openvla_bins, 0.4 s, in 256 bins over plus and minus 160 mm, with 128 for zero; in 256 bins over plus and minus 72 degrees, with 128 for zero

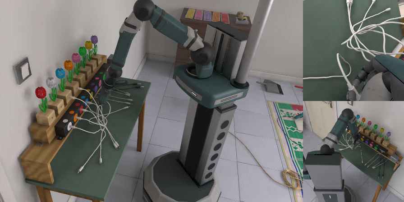R -286 -4 1503, -33 21 92, -37 87 -33, 1, tips 18 34 106, 19 55 108, 7 45 63. Base. Camera 1040, 7 -80 -59

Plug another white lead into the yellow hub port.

117 115 113 131 126 116 0 128 128 128 128 128 128 128 128 127 128 128 128
